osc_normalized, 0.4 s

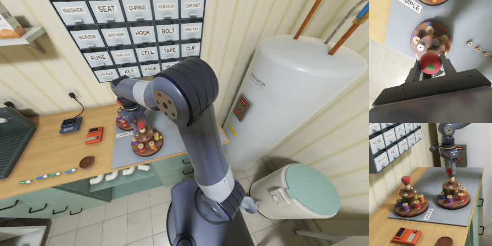R 452 289 199, 0 1 -100, 74 -67 -1, 51. Base. Camera 22 146 700, 61 -13 -78, -20 -98 1

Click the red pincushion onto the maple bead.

[0.000, -0.001, -0.074, 0.000, 0.000, 0.000, 0.25, 0.000, 0.000, 0.000]
